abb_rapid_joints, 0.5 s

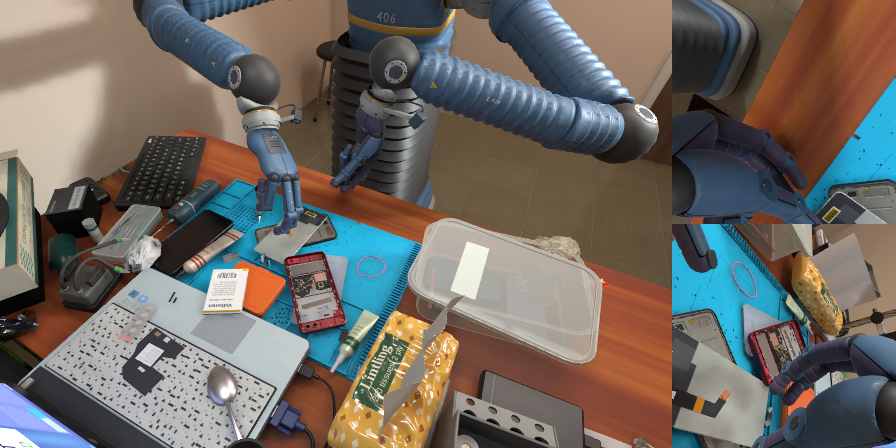R joints 95 24 -90 94 61 -51 9, 833 90 60, 31 -9 -94, 43 90 5, 66, tips 15 1 143, 24 82 142, 6 83 142, -9 32 71. L joints 70 48 -58 121 74 -89 -127, 697 161 74, 72 -31 -62, 66 2 75, 23, tips 15 -22 144, 23 -60 142, 6 -61 142, -9 -32 71. Torso joints 227. Camera 1224 435 521, -64 -34 -69, -48 88 1
T_ROB_R: MoveAbsJ [94.6,23.9,-89.9,93.8,61.3,-50.6,8.6], vmax, fine, tool0;
T_ROB_R: g_MoveTo 66.5;
T_ROB_R: Set_thumb [15.3,1.2,142.9];
T_ROB_R: Set_index [24.0,82.3,142.3];
T_ROB_R: Set_middle [6.2,83.1,141.8];
T_ROB_R: Set_ring [-8.6,31.5,70.9];
T_ROB_L: MoveAbsJ [70.0,48.3,-58.4,120.7,74.4,-88.9,-126.9], vmax, fine, tool0;
T_ROB_L: g_MoveTo 23.2;
T_ROB_L: Set_thumb [15.0,-22.3,144.5];
T_ROB_L: Set_index [23.4,-60.5,142.4];
T_ROB_L: Set_middle [5.8,-60.7,142.2];
T_ROB_L: Set_ring [-8.8,-31.5,70.7];
Set_torso [226.5];

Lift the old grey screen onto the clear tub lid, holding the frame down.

T_ROB_R: MoveAbsJ [93.5,22.1,-90.0,90.4,60.9,-49.2,7.2], vmax, fine, tool0;
T_ROB_R: g_MoveTo 66.2;
T_ROB_R: Set_thumb [15.0,0.1,142.2];
T_ROB_R: Set_index [23.7,82.9,142.3];
T_ROB_R: Set_middle [6.1,83.4,142.3];
T_ROB_R: Set_ring [-8.3,31.5,70.9];
T_ROB_L: MoveAbsJ [71.7,46.1,-61.4,118.4,76.1,-91.9,-141.8], vmax, fine, tool0;
T_ROB_L: Set_thumb [15.2,-21.9,144.1];
T_ROB_L: Set_index [23.4,-60.7,142.4];
T_ROB_L: Set_middle [5.8,-60.2,141.6];
T_ROB_L: Set_ring [-8.8,-31.4,71.0];
